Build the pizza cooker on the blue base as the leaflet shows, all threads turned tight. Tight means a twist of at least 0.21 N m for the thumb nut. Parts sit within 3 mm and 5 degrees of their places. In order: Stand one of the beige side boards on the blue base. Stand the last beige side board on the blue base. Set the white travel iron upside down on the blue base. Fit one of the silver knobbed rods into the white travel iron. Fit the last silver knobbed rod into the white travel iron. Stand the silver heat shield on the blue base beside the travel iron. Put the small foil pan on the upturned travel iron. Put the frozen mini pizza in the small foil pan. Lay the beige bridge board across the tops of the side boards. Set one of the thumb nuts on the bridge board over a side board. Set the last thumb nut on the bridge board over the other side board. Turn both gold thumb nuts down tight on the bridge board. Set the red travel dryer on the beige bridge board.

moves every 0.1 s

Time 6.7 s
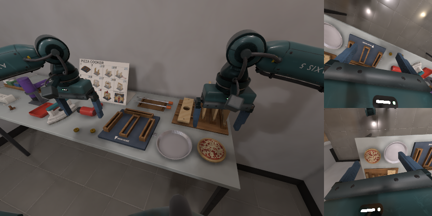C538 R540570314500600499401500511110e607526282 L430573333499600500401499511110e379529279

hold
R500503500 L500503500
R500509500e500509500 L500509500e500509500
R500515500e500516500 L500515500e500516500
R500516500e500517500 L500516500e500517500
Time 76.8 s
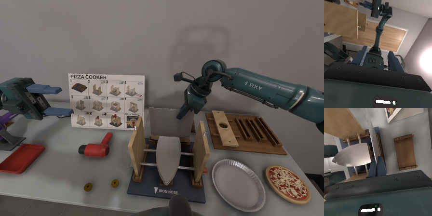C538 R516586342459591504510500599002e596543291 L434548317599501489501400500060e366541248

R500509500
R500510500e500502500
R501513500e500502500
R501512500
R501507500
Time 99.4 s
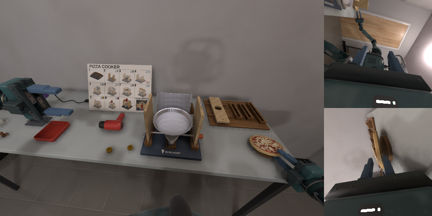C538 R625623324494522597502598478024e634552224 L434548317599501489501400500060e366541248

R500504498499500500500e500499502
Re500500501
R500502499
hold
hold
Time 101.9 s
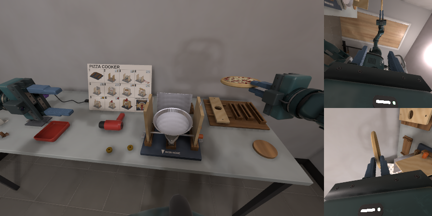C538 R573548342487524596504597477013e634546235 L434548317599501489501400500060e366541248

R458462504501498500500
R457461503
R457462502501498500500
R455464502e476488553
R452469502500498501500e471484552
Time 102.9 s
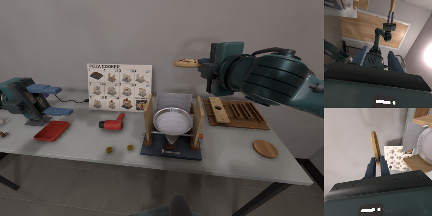C538 R528535343481523596505597478013e609545281 L434548317599501489501400500060e366541248

R484555495500498500500
R488556495
R489556494499498500500e499530493
R489555495e497529493
R490555495500499500500e496530492
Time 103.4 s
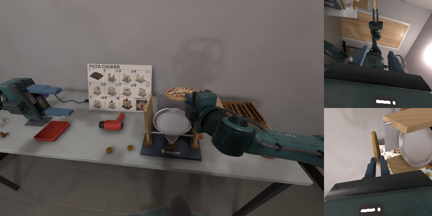C538 R521565340478524595506597477013e607561279 L434548317599501489501400500060e366541248

R489557495500499500500
R489555495500498500500
R490552496
R492543496
R494531497500499500500
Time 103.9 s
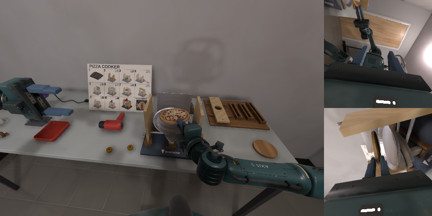C538 R516591337476524594506597477013e604577274 L434548317599501489501400500060e366541248

R497516498
hold
R500500500
R500500500
Re500498501
R500503500501501501500
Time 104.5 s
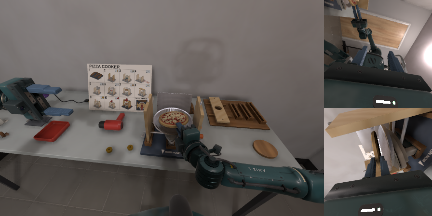C538 R516593337476524594507597477013e603579273 L434548317599501489501400500060e366541248

R500505501502501501500
R500507501
R500505501
R500503500
hold
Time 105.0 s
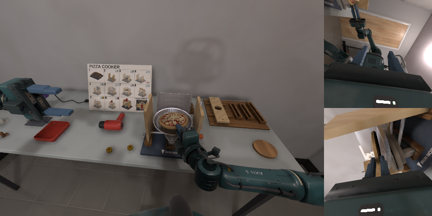C538 R516596337476522595506597478013e603580272 L434548317599501489501400500060e366541248

hold
hold
R500499501497500500510
R500498502493500499516
R500498503489500497500
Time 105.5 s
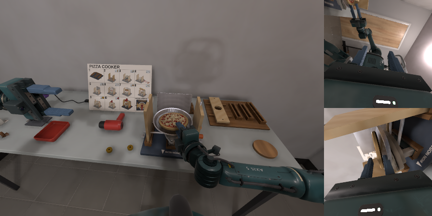C538 R516596338477528593506596472030e603579273 L434548317599501489501400500060e366541248

R499500503485500496509
R499500504484499496500
R499502503483499496500e496481515
R499503503483500496500
R499504503484500496500
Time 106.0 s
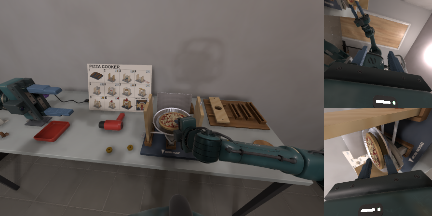C538 R515596339479556580513583446038e601571280 L434548317599501489501400500060e366541248

R499505502484500496500
R500505502484500496500
R499505502484500496500
R499504502485500496500
R500503501488500497500
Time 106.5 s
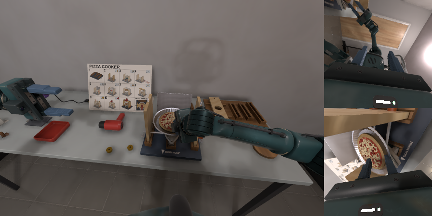C538 R515599341484577562519564425037e596565286 L434548317599501489501400500060e366541248

R500502501490500498500
hold
hold
hold
R501493499500501500500
R501487499499502500500
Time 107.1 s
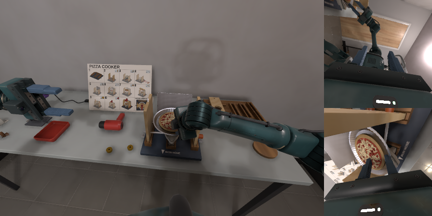C538 R515598341485581557519559421037e594563288 L434548317599501489501400500060e366541248

R500488504499506500500
R501495509499511500500
R501500513498515500500
R501501514498515500500
R501501514498515500500
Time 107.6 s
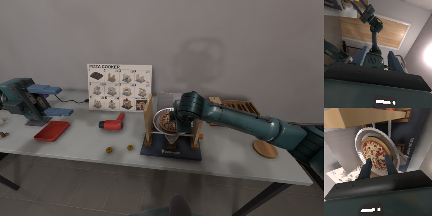C538 R516595345496583556504556417037e588562292 L434548317599501489501400500060e366541248

R501501513498515500500
R501501513497516500500
R501501514497516500500
R501501514498516500500e482495507
R501501513498515500500
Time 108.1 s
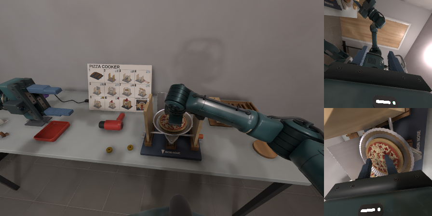C538 R516596352512585551480552417037e578561296 L434548317599501489501400500060e366541248

R501501512498515500500
R501502512498515501500
R501501511499513501500
R501500508499510500500
R500500504
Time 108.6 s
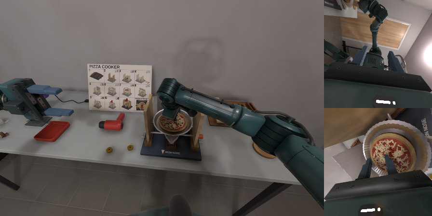C538 R517597358523587544460550423037e569560298 L434549317599501489501400500060e366541248

hold
R500500501500500500500
hold
R500500500
hold
R500503500
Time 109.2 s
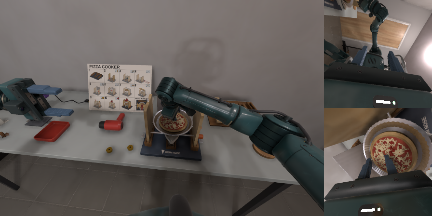C538 R517597358523587544459549423037e569559298 L434549317599501489501400500060e366541248

R500506500
R500506500
R500505500
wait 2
R500506501
R499506502
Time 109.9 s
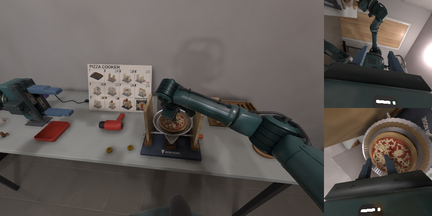C538 R516598359523587544459550423037e568560298 L434549317599501489501400500060e366541248

hold
R499506503
R499506502
R499505502
R499500501
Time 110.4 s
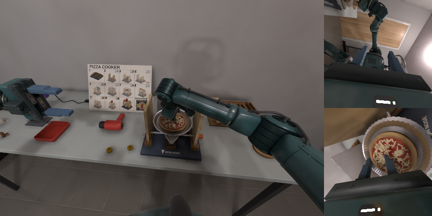C538 R516598359524587543459549423037e568560299 L434549317599501489501400500060e366541249

R499496501
R499495501
hold
hold
hold
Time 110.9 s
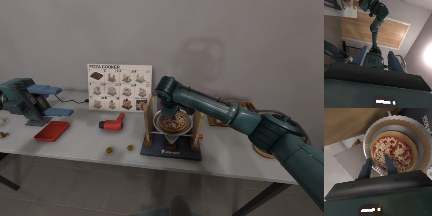C538 R516597359523587544459549423037e568559299 L434549317599501489501400500060e366541248

R499494498
R498487495
R496476492
R496468488e500482504
R507465480500503500500e512473503
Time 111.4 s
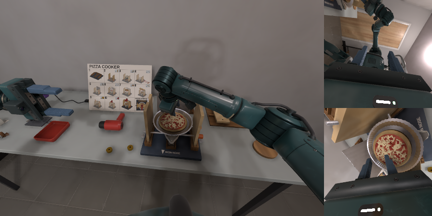C538 R515585355523587544459550423037e568555299 L434549317599501489501400500060e366541248

R522469472500507500513e526466500
R535477467500510500500e536467495
R542484465499512500500e542467490
R545490464499512500500e542465485
R546494463499512500500e544465480
